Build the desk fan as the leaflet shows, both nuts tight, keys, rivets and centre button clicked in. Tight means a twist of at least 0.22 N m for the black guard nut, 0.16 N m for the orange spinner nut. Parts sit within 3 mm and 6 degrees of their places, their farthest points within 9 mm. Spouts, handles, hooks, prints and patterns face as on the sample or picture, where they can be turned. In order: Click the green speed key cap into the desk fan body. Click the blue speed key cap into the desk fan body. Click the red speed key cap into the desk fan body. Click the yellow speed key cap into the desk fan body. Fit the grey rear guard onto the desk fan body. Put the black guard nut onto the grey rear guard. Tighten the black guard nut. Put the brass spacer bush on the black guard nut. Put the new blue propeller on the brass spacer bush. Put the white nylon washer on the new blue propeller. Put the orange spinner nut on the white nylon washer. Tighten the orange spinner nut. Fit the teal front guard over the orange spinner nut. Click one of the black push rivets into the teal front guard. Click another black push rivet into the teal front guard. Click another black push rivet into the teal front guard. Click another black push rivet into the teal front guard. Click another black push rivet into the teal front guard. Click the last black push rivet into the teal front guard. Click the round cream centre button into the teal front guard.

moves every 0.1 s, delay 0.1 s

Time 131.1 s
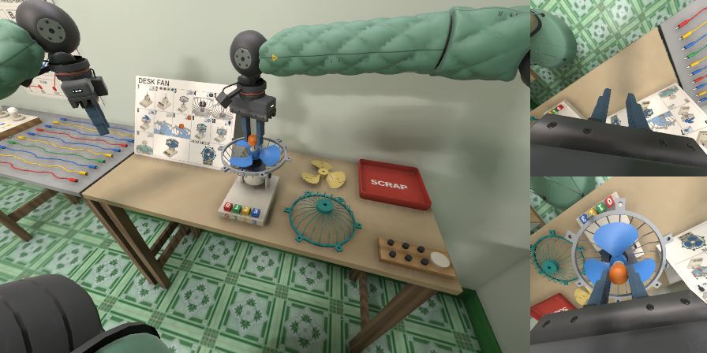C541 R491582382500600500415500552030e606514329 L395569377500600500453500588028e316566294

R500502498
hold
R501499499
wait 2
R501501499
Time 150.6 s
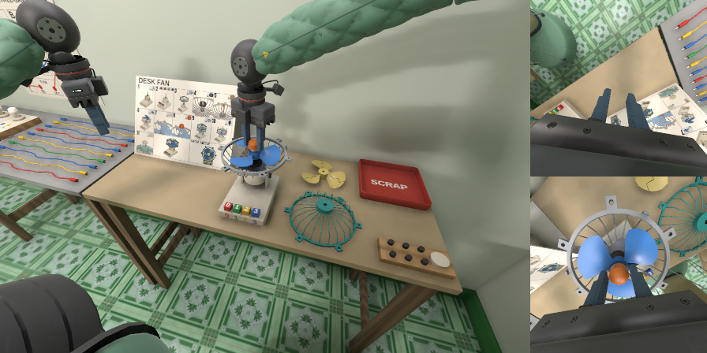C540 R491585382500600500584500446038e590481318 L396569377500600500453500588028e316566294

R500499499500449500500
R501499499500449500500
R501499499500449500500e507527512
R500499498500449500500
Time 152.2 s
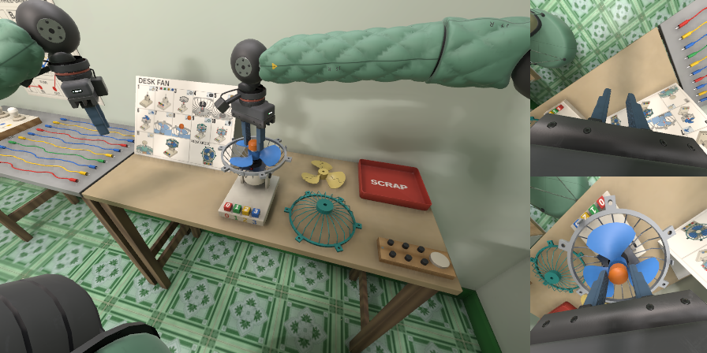C540 R491585382500600500417500556038e606518330 L395569377500600500453500588028e316566294

R501498499500455500500
R500498498500464500462
R500499498500479500500
R501498499500492500500
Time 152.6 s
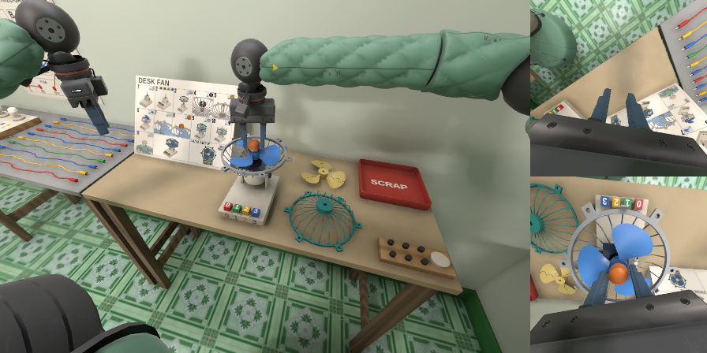C541 R491585382500600500400500498038e607523331 L395569377500600500453500588028e316566294

hold
hold
hold
hold
R500498499500516500500
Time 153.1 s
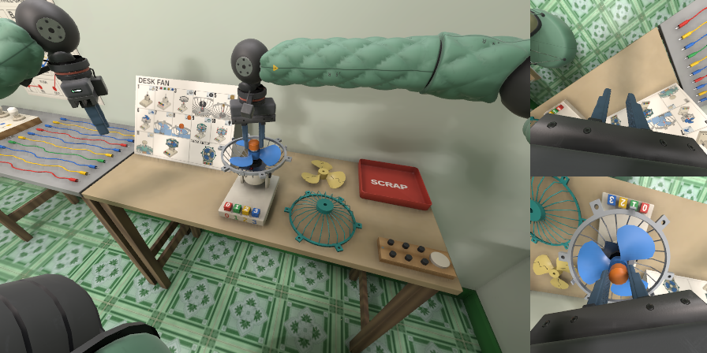C540 R491585382500600500401500485031e608523331 L395569377500600500453500588028e316566294

R500498499500532500500
R500498499500542500500e493490500
R500498499500548500500
R500498499500550500500
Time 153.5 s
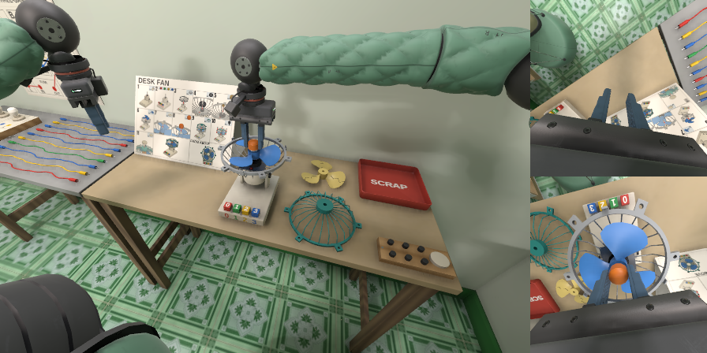C540 R491585382500600500406500535031e607520331 L395569377500600500453500588028e316566294

R500498499501550500500
R500498499501550500500e491486499
R500499499500552500500
R500499499500551500500
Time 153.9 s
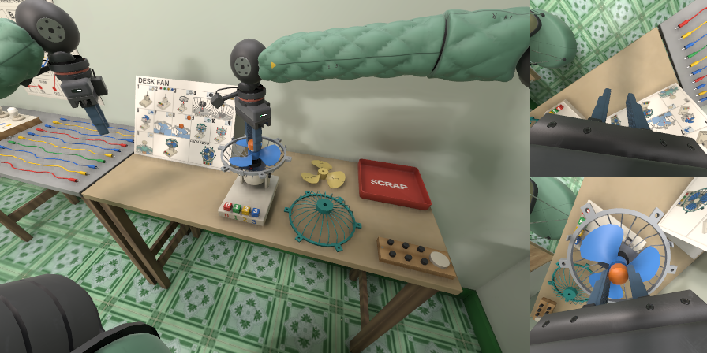C540 R491585382500600500457500590031e605513329 L395569377500600500453500588028e316566294

R500499499500550500500e490484498
R500499499500552500500
R500499499500552500500
R500499499500551500500
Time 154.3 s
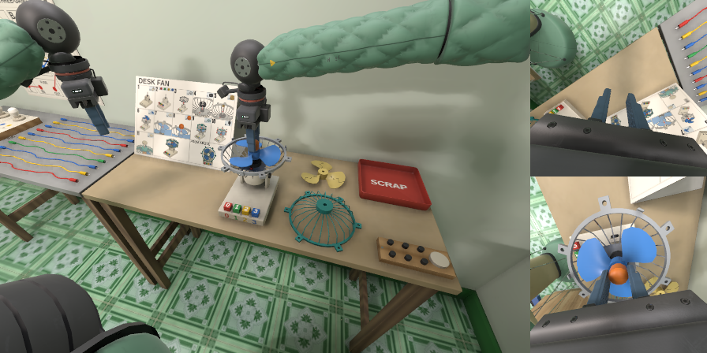C540 R491585382500600500534500594031e603505327 L395569377500600500453500588028e316566294

R500499499500550500500e486482497
R500499499500550500500
R500499499500551500500
R500499499500551500500
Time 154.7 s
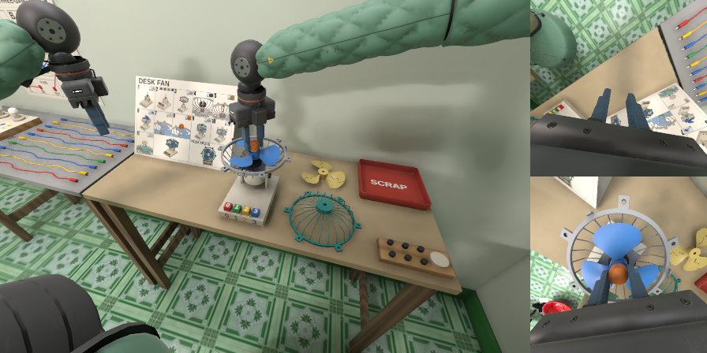C540 R491585382500600500590500544031e599496325 L395569377500600500453500588028e316566294

R500499499500552500500
R500499499500552500500e479479494
R500499499500550500500
R500499499500551500500
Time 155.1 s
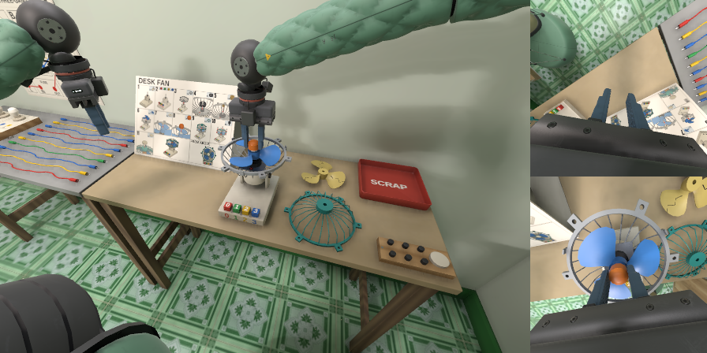C540 R491585382500600499595500467031e593486321 L395569377500600500453500588028e316566294

R500499499500551500500
R500499498500550500500
R500499498500551500500
R500499498500550499500
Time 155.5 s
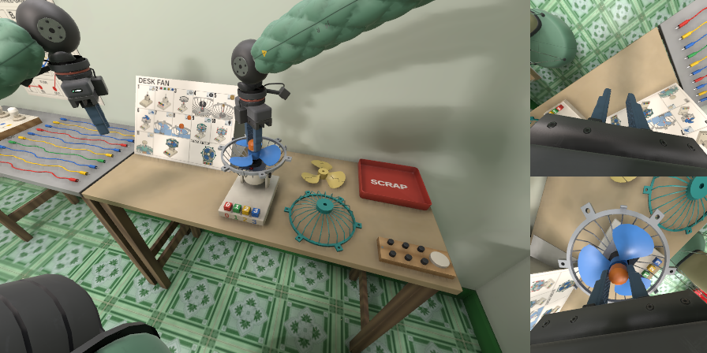C540 R491585382499600500545500411031e586475316 L395569377500600500453500588028e316566295

R500499498500550499500e465479490
R500499498500544500500
R500499498500536500510
R500499498500521499507
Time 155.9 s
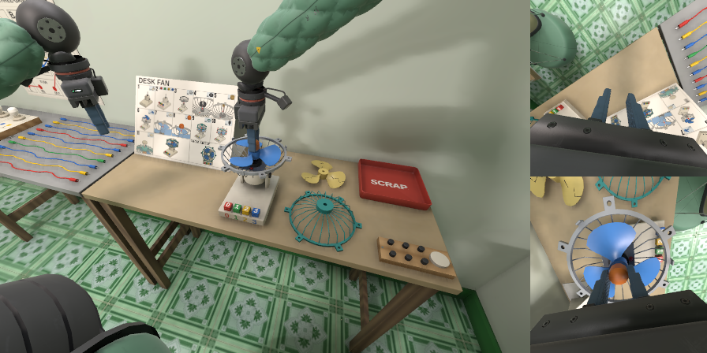C540 R491585382499600500476500403031e574465310 L396569377500600500453500588028e316566295

R501499499500508500500
R502498499
hold
hold
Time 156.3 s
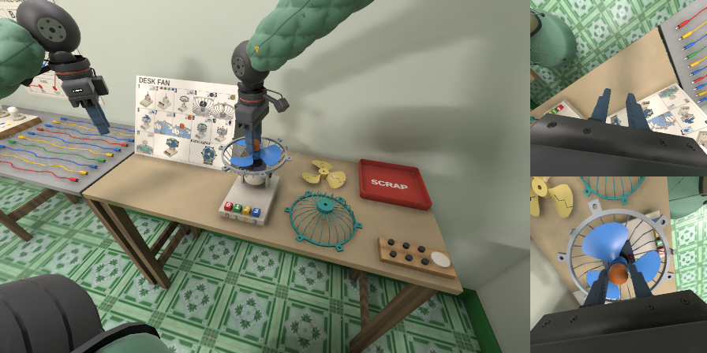C540 R491585382499600500463500407038e571462308 L396569377500600500453500588028e316565295

hold
hold
hold
hold
R501499499500485500500
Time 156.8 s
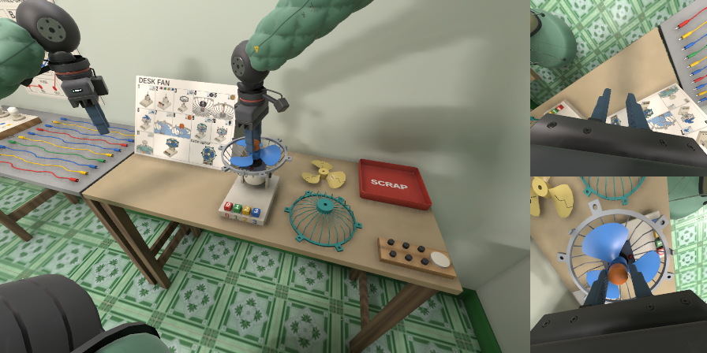C540 R491585382500600500463500407038e571462308 L396569377500600500453500588028e316566295

R501498499500469500500
R501498499500459500500
R501499499500452500500
R500499498500449500500
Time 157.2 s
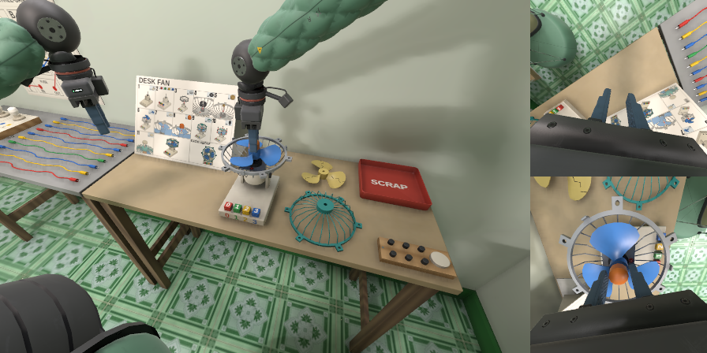C540 R491585382500600500503500400038e578467311 L396569377500600500453500588028e316565295

R500499498500449500500
R500499499500450500500
R500499499500450500500
R501498499500450501500
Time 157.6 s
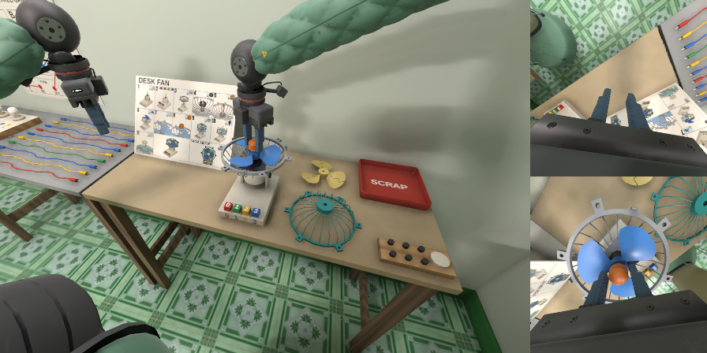C540 R491585382500600499573499431038e588479318 L396569377500600500453500588028e316566294

R501498498500450501500e512528514
R501499498500449500500
R500498498501449500500
R500499499500448500500
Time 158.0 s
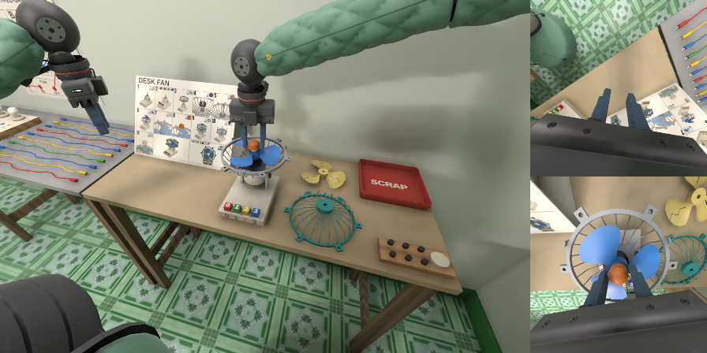C540 R491585382500600499600500501038e596490322 L396569377500600500453500588028e316566294

R500499499500449500500
R501499499500449500500e503525511
R501498499500450500500
R500498498500450500500
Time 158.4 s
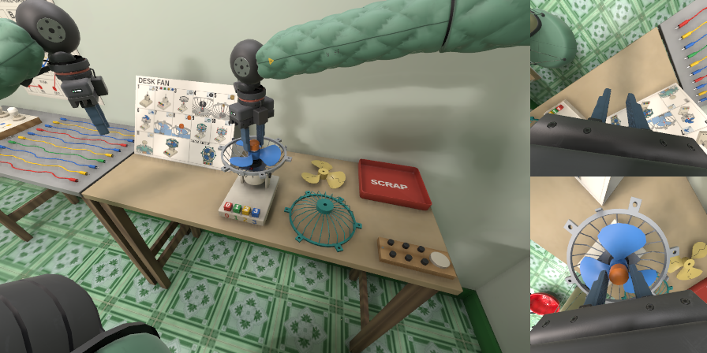C541 R491585382500600500569500572038e601500326 L396569377500600500453500588028e316566294

R500499498500449500500e502523509
R501499499500449500500
R501499499500450500500
R501499499500450500500
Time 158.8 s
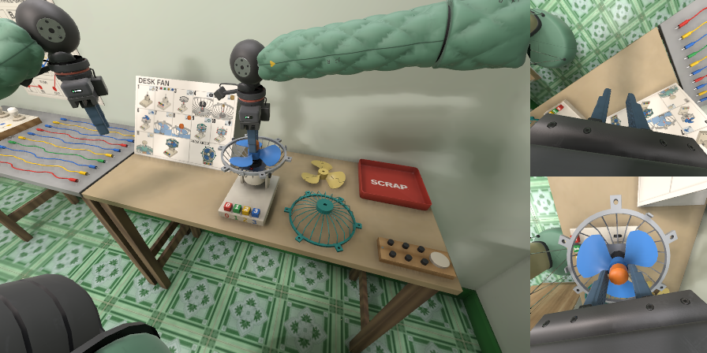C540 R491585382500600500499500600038e604509328 L396569377500600500453500588028e316566294

R500499498500450500500e499519507
R500498499500448500500
R501498499500450500500
R501499499500449500500e498518506
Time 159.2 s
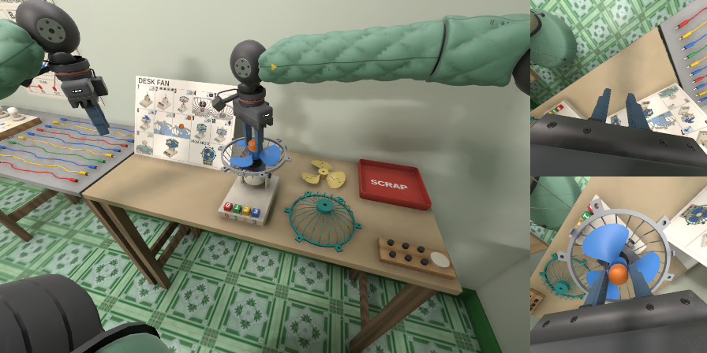C541 R491585382500600500429500571038e606516330 L395569377500600500453500588028e316566294

R500499498500450500500
R500498498500456500500
R501499499500464500462
R501498499500479500500
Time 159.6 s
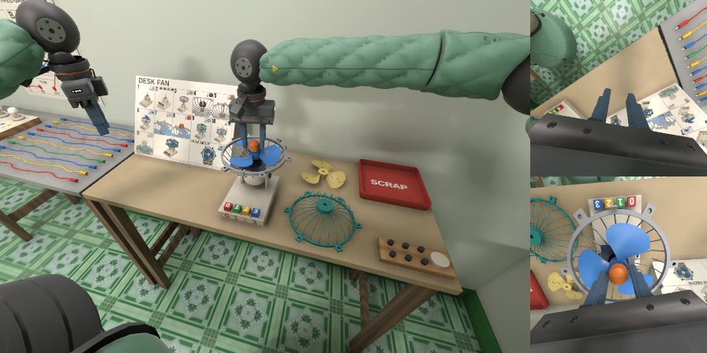C541 R491585382500600500400500505038e607523331 L395569377500600500453500588028e316566294

R500498499500492500500
hold
hold
R500499499500500500500
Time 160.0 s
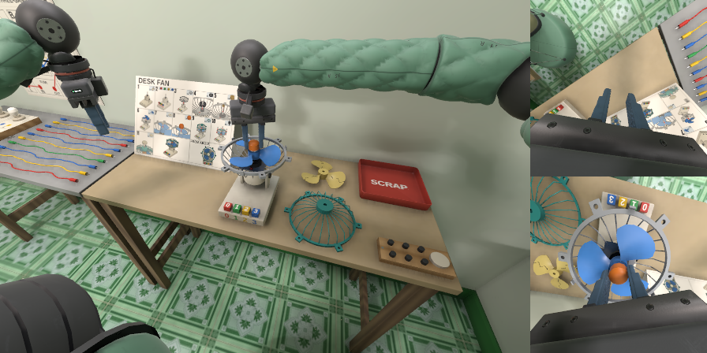C540 R491585382500600500401500485030e607525332 L395569377500600500453500588028e316566294

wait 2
R500499499500515500500
R500499499500531500500e493493501
R500499499500542500500
R500499499500548500500
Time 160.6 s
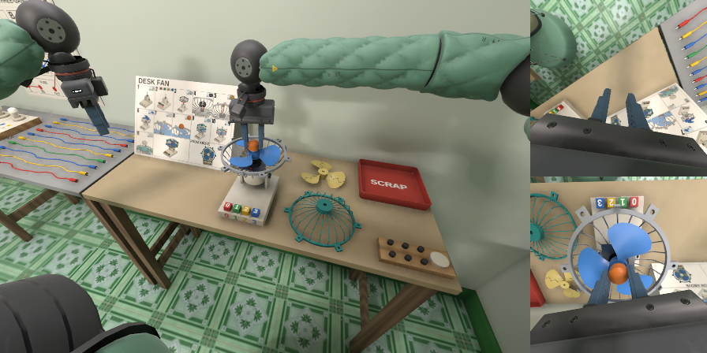C540 R491585382500600500401500516030e607523332 L395569377500600500453500588028e316566294

R500499499500550500500e491488500
R500499499500551500500
R500499499500551500500
R500499499500552500500
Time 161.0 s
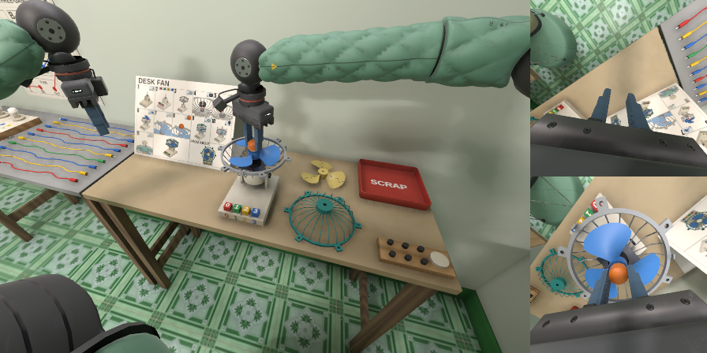C540 R491585382500600500439500579030e606516330 L395569377500600500453500588028e316566294

R500499499500551500500e490486499
R500499499500551500500
R500499499500551500500
R500499499500551500500e488484498
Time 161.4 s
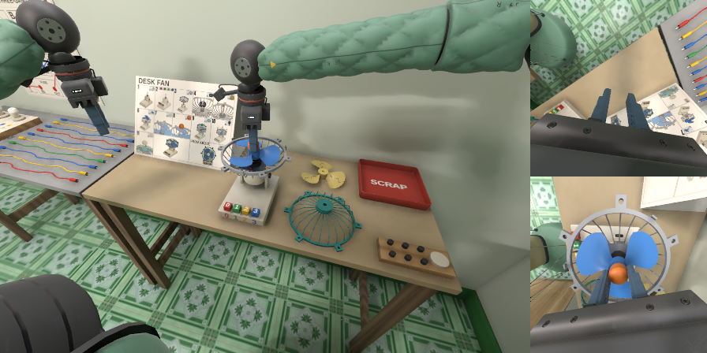C540 R491585382500600500511500599030e604509329 L395569377500600500453500588028e316566294

R500499499500551500500
R500499499500551500500
R500499499500550500500
R500499499500550500500e485482497
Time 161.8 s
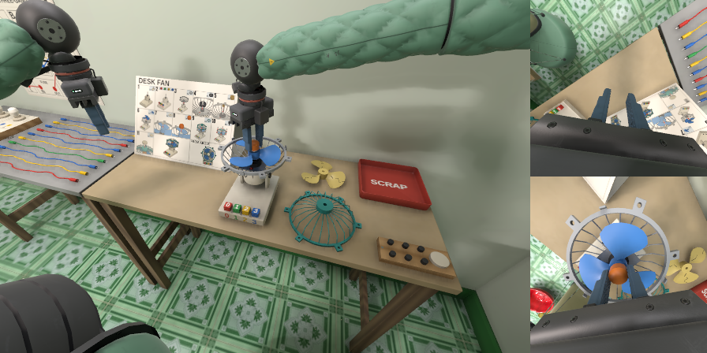C540 R491585382500600500577500563030e601501326 L395569377500600500453500588028e316566294

R500499499500551500500
R500499499500551500500
R500499499500550500500e482481495
R500499499501551500500
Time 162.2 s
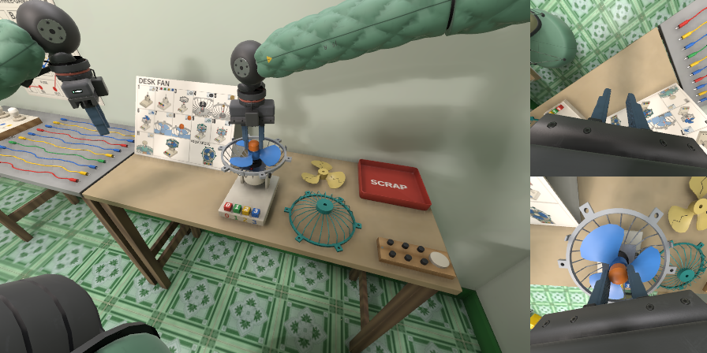C540 R491586382500600499600500491030e596491323 L395569377500600500453500588028e316566294

R500499499501550500500
R500499499500550500500
R500499499501544500500
R500499499501536500500
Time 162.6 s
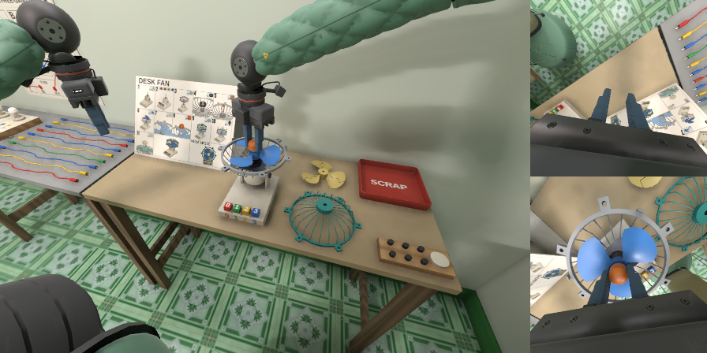C540 R491585382500600499567500425030e589481319 L395569377500600500453500588028e316566294

R500499499500529500500
R500499499500522500500
R500499499501517500500
R500499499501512500500
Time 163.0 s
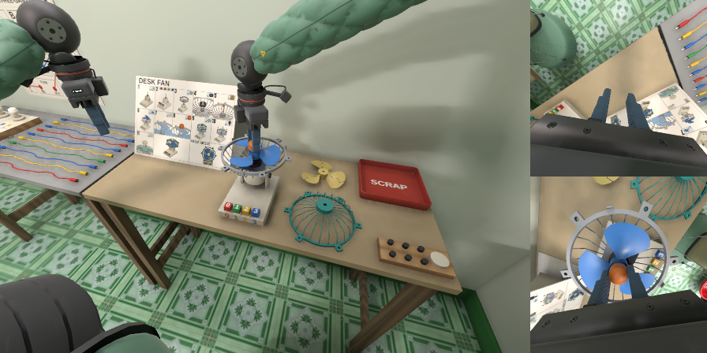C540 R491585382500600500531500405030e584474316 L396569377500600500453500588028e316566295

R500499499500507500500
hold
hold
R500499499500504500500
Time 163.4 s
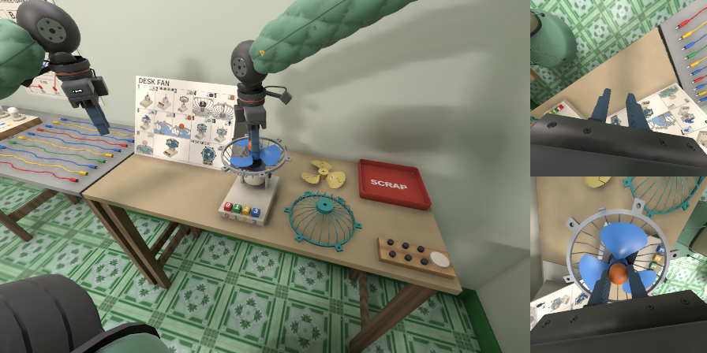C540 R491585382500600500523500403030e582472315 L396569377500600500453500588028e316566295

R500499499501508500500e489499501
R500499499501510500500
R500499499500509500500
R500499499500505500500
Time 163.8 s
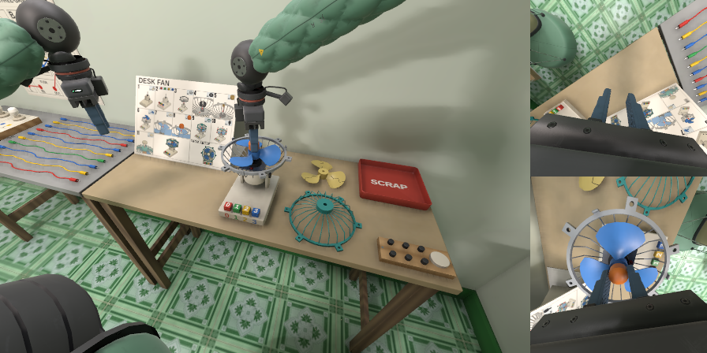C540 R491585382500600500512500401030e580470313 L396569377500600500453500588028e316566295

hold
R500499499501501500500
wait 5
R501498499500500500500
hold
hold
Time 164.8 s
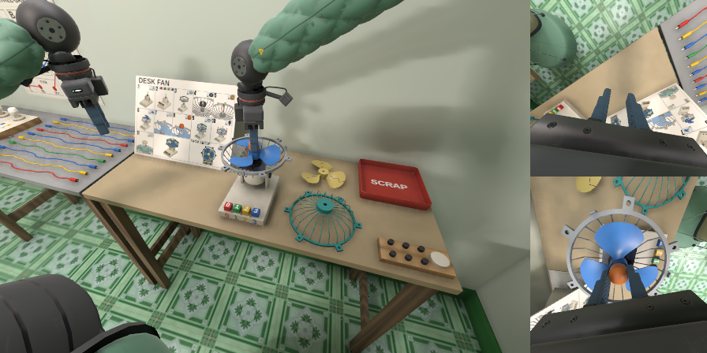C540 R491585382500600499509500400030e580470313 L396569377500600500453500588028e316566295

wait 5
R501498498500500500510
hold
hold
hold
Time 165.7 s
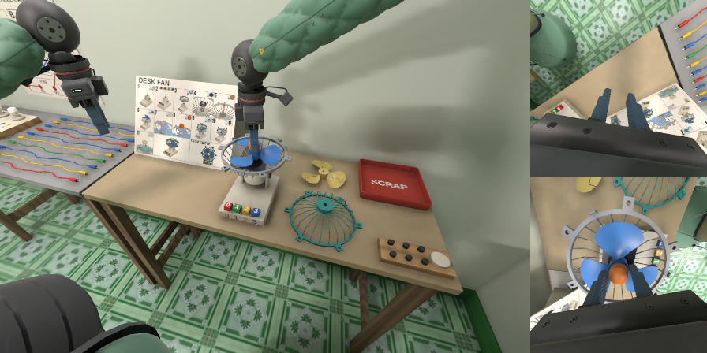C540 R491585382500600499509499400040e580470313 L396569377500600500453500588028e316566294

R500497499
R500488499
R502478498501500500500
R509470494501499500500
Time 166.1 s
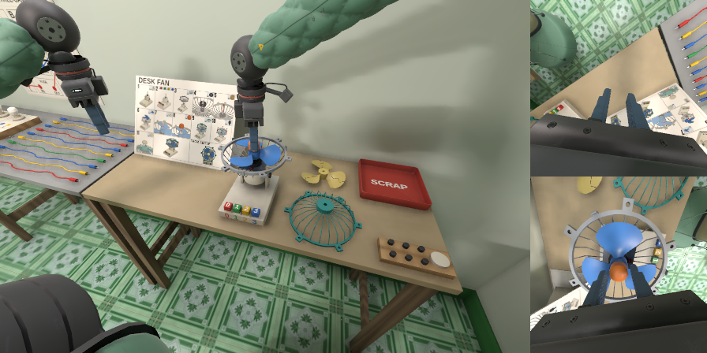C541 R491582382500600500509500400040e580469312 L396569377500600500453500588028e316566294

R518470488500496500517
R531481480500493500500
R543497474500490500500
R549511471500488500500
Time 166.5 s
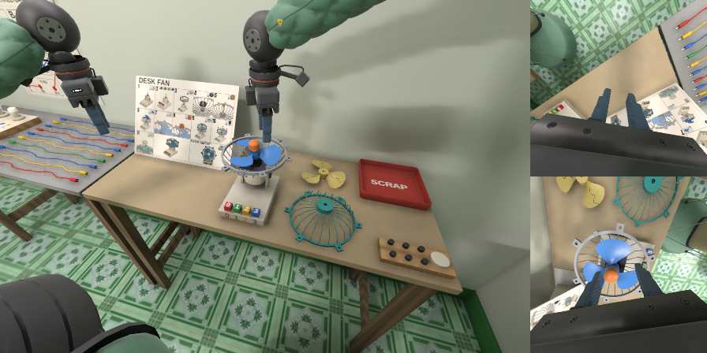C540 R502573376500600500517500401057e590464305 L396569377500600500453500588028e316566295

R550521469500488500500
R549529469499488500500
R546532471499489500500
R543537473500490500500
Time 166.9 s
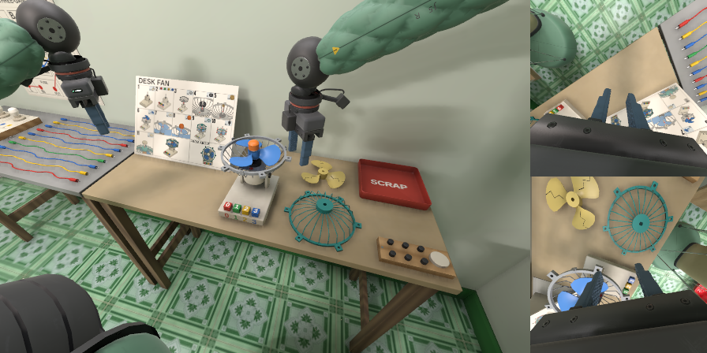C540 R523583363499600500534500406057e610465297 L395569377500600500453500588028e316566295

R540539475500491499500
R532536480500493499500
R523532485500495500500
R513524491500497500500
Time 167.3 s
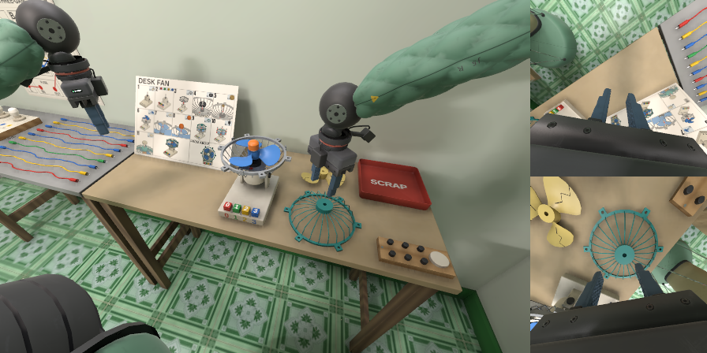C540 R538600354500600500546500411057e623472294 L395569377500600500453500588028e315566295

R506515495
hold
R501500498
R501499499
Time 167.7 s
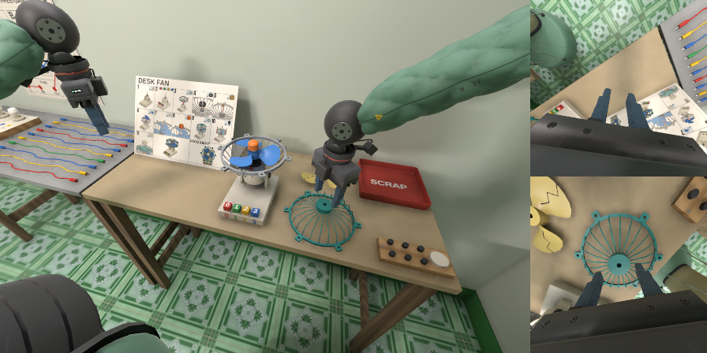C540 R540606352500600500547500412057e625475296 L395569377500600500453500588028e315566294

hold
hold
hold
R500499499500499500500
hold
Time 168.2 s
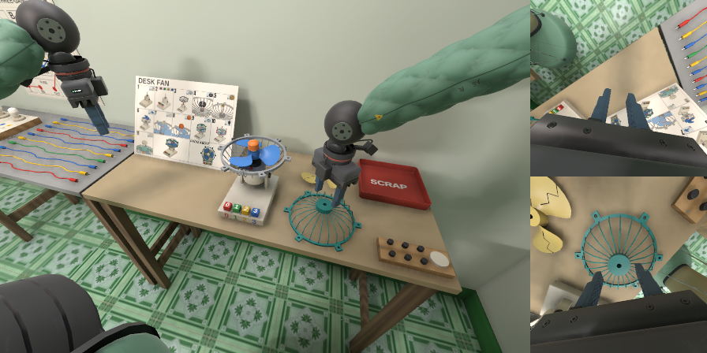C540 R540606352500600500548500412057e625475296 L395569377500600500453500588028e315566295

R501498499500500500500
hold
hold
R500499498
hold
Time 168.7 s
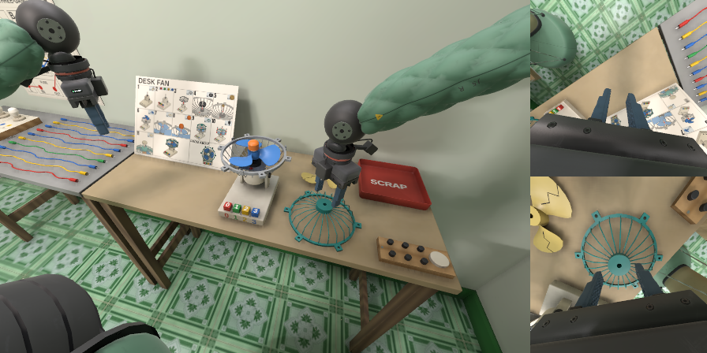C540 R541606352500600500548500412057e625475296 L395569377500600500453500588028e315566295

hold
hold
hold
R501503499
R501508498
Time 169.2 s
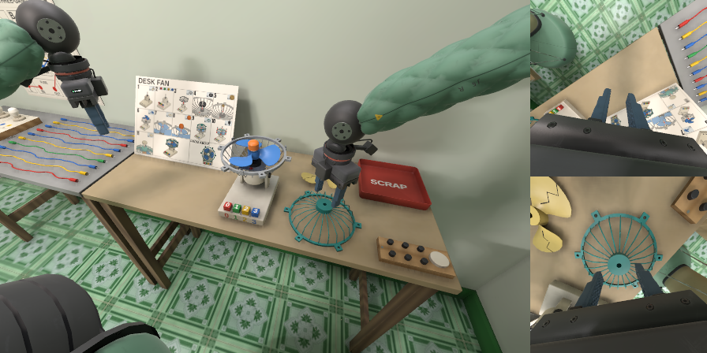C540 R540606352500600500548500412057e625475296 L395569377500600500453500588028e315566295

R500511498
R500512498e492506511
R500511499
R500509499
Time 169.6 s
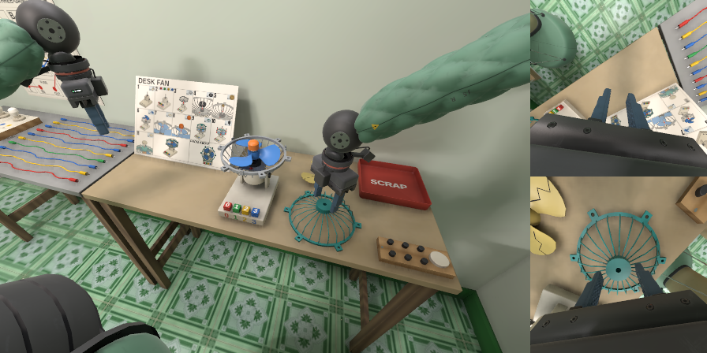C540 R540612352500600500548500412057e623476298 L395569377500600500453500588028e315566294

R501507499
R501504498
R501501498
hold
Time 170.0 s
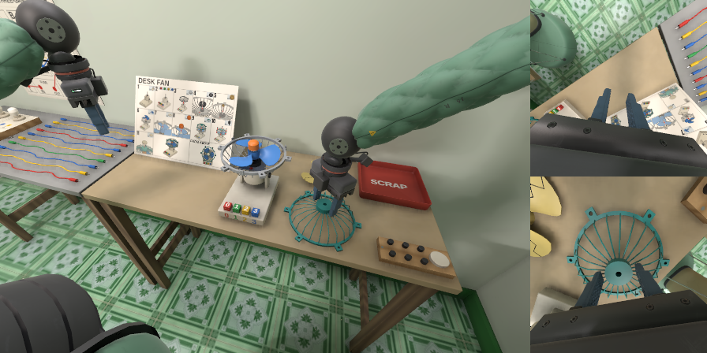C540 R540615352500600500548500412057e622478300 L395569377500600500453500588028e315566294

R500499499500501500460
R500499499500501500460
R500499499500500500460
R501499499500500500460
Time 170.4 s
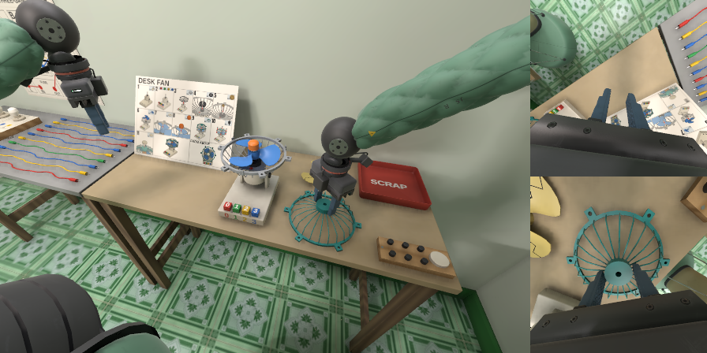C540 R540615352500600500547500412045e622478300 L395569377500600500453500588028e315566295

R501499499500500500490
R501499499500500500490
R500499499500500500490
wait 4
R501488498
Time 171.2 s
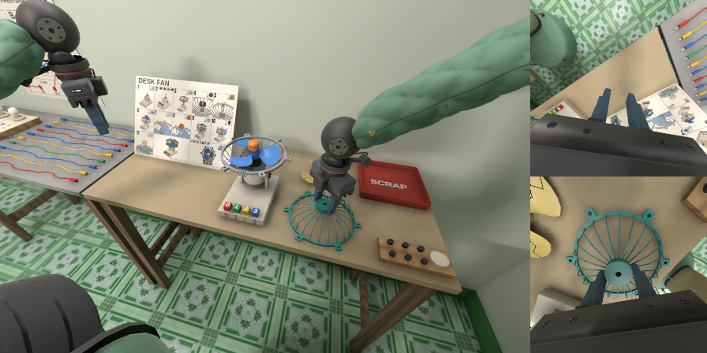C540 R540615352500600500547500412045e622478300 L395569377500600500453500588028e315566295

R501475498
R501459499
R500445499
R499438499
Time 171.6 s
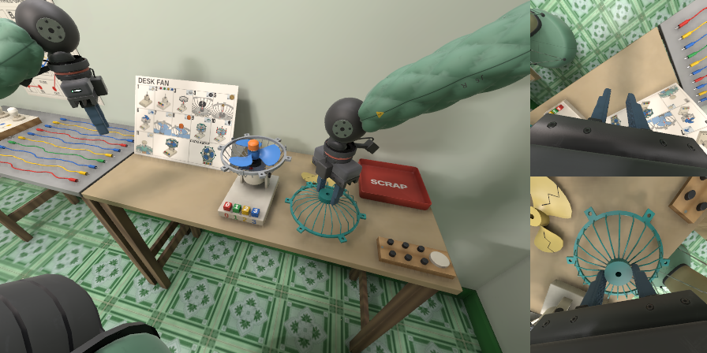C540 R540602352500600500547500412045e625474295 L395569377500600500453500588028e315566294

R497435501
R489437507
R479441513e483484496
R466452520
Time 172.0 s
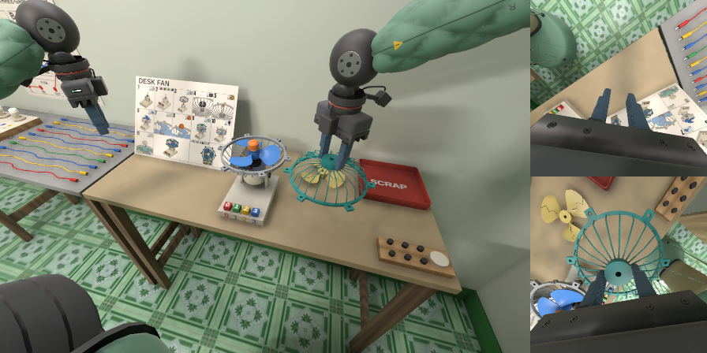C540 R537574354500600500547500412045e627465284 L395569377500600500453500588028e315566295

R456463525
R451475529501499500500
R447484532
R447494531
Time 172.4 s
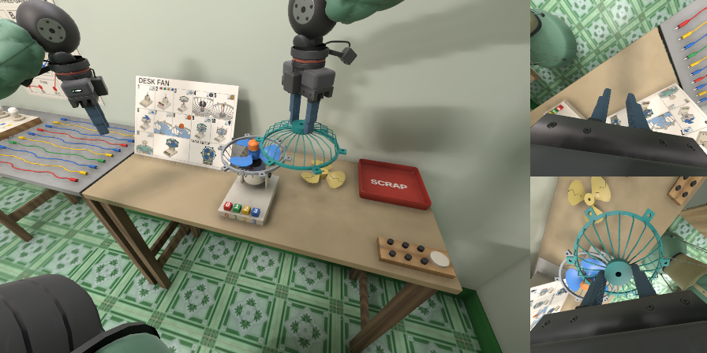C540 R517560366501600500548499412045e612460290 L395569377500600500453500588028e316566295

R448501530
R455508526
R463512521e460516530
R477512513e472513522
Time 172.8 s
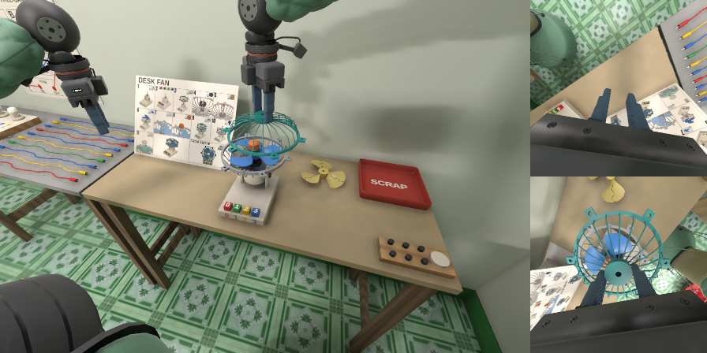C540 R496561379500600500548499412045e593464304 L396569377500600500453500588028e316566294

R490510506e483511515
R498505501e491508510
Re494507507
hold
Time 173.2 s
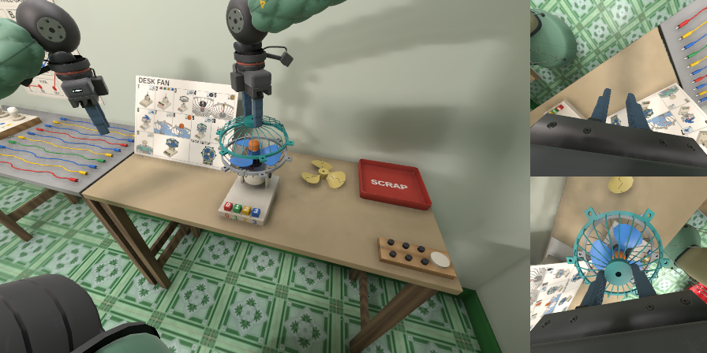C540 R491566382500600500548500412045e586467309 L396569377500600500453500588028e316566294

R500498499
hold
hold
hold
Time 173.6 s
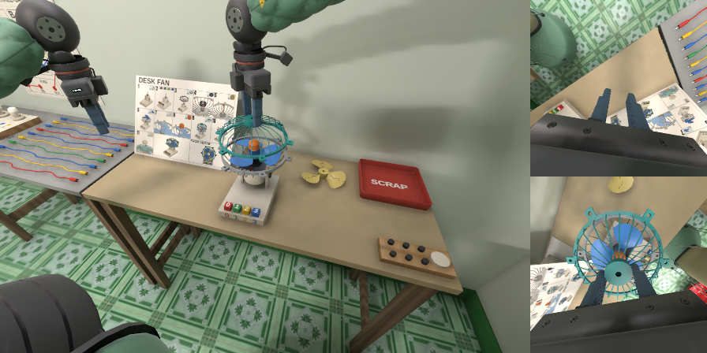C540 R491565382500600500548500412045e586467309 L396569377500600500453500588028e316566295

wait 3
R500504498
R500510498
R501513498
R501513499
